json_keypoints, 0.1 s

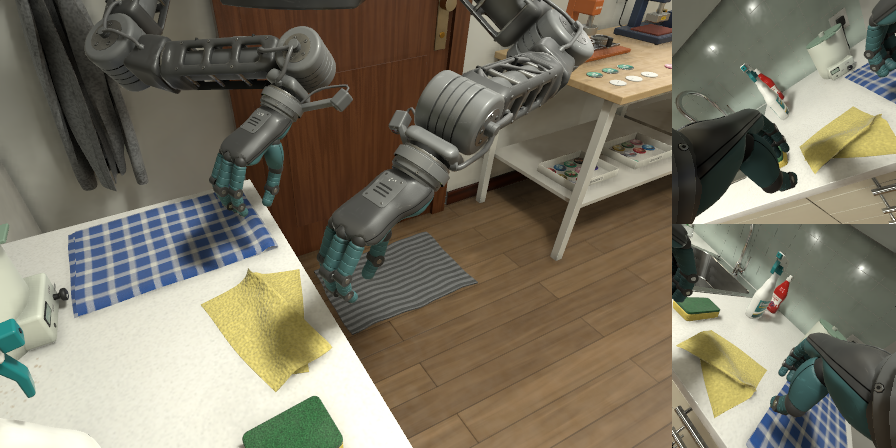R 464 101 1035, 15 -8 -98, 88 -45 17, 32, tips 15 23 124, 21 70 125, 4 70 126, -13 71 121. L 573 290 1035, 15 -10 -98, -80 57 -18, 32, tips 15 -23 124, 21 -70 125, 4 -71 125, -13 -71 121. Base. Camera 937 403 1407, -75 -27 -61, -31 95 -4
{"right": {"points": [445.3, 111.3, 1153.1, 440.8, 113.1, 1030.4, 486.5, 89.6, 1039.5], "thumb": [15.5, 23.2, 124.4], "index": [20.9, 70.3, 125.3], "middle": [3.8, 70.4, 125.6], "ring": [-12.7, 70.6, 121.4]}, "left": {"points": [555.0, 301.7, 1152.7, 551.9, 304.8, 1030.0, 593.7, 274.8, 1039.3], "thumb": [15.0, -23.2, 124.3], "index": [20.9, -70.4, 125.1], "middle": [3.6, -70.5, 125.4], "ring": [-12.5, -70.7, 121.5]}, "base": [0.0, 0.0, 0.000]}

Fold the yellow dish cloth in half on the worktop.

{"right": {"points": [454.7, 110.7, 1145.5, 449.5, 112.6, 1023.3, 491.5, 91.6, 1030.4], "thumb": [15.5, 28.2, 123.4], "index": [20.9, 68.3, 124.3], "middle": [3.8, 68.4, 124.6], "ring": [-12.7, 67.6, 121.4]}, "left": {"points": [557.8, 296.3, 1143.9, 557.0, 297.4, 1022.0, 591.7, 273.0, 1029.2], "thumb": [15.0, -28.2, 124.3], "index": [20.9, -66.4, 125.1], "middle": [3.6, -65.5, 125.4], "ring": [-12.5, -65.7, 121.5]}}
